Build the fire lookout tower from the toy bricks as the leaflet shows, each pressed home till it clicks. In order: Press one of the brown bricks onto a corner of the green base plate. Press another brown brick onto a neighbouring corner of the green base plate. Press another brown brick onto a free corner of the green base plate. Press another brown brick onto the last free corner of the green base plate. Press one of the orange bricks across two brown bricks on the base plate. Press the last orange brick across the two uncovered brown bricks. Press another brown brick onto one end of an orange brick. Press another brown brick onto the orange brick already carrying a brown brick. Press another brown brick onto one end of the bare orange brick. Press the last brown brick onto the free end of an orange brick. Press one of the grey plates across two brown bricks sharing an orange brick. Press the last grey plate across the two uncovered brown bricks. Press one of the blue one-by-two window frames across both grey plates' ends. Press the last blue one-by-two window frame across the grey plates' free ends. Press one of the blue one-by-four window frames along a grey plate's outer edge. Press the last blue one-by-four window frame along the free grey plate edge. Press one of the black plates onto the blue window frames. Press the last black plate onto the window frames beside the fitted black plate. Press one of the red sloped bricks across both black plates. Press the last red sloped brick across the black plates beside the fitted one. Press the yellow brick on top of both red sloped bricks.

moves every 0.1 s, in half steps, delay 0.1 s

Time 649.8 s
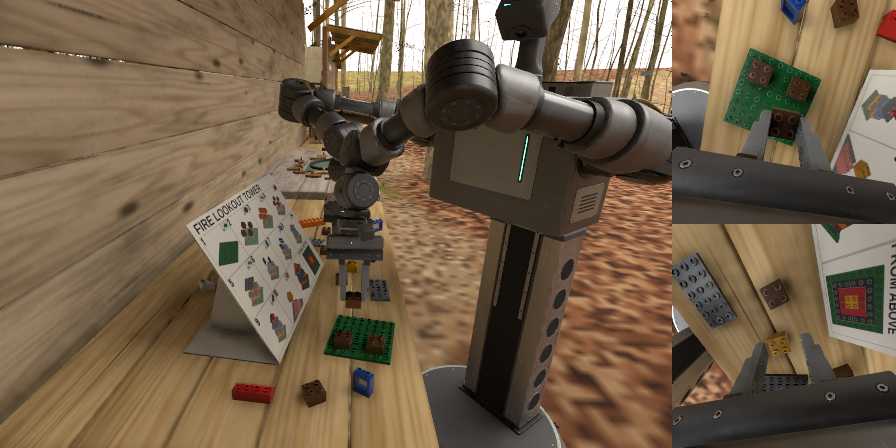C520 R505599479500600499403500523041e471503521 L506597414498595470400501509030e543496398

L497536508500516500500e492538497
L500520500e497522492
hold
hold
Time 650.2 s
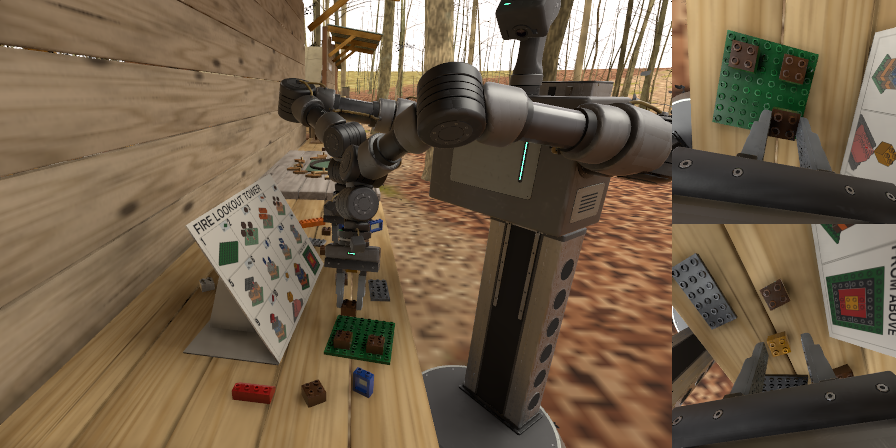C520 R505599479500600500403500523041e470503521 L505605417494596471402501522030e541503399

hold
L500510497500502500500
L500522494
L501528496
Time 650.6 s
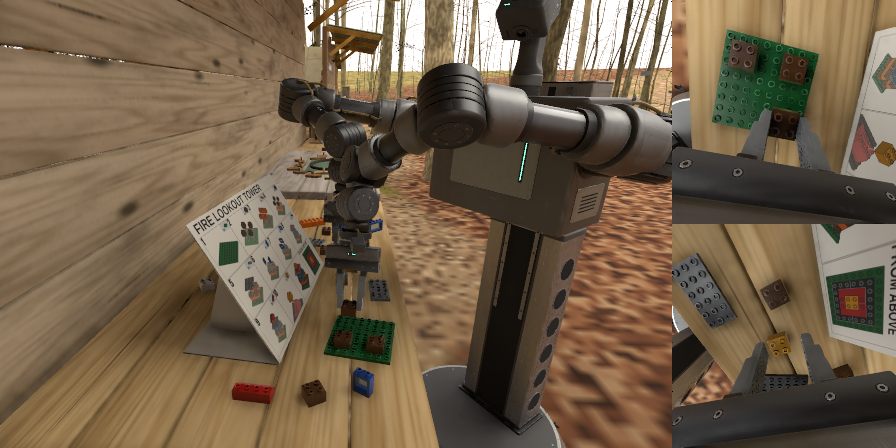C520 R505599479500600500403500523041e471503521 L505605417494596471403500522030e541503399

L500524500500500503500
R500500500 L501518501
L500514500e497520497
L501508499e499520490
